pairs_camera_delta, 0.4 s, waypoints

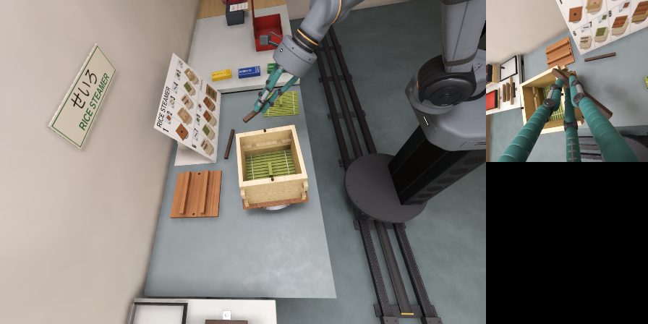R 53 -170 691, -49 63 61, -37 -78 51, 17. Base. Camera 813, -16 -50 -85

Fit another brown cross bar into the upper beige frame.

position x=-5 y=+59 z=-41 rotation rx=+1.2 ry=-12.7 rz=-22.6 grip=-17 | base forward=+0 left=+0 turn_left=+0.0
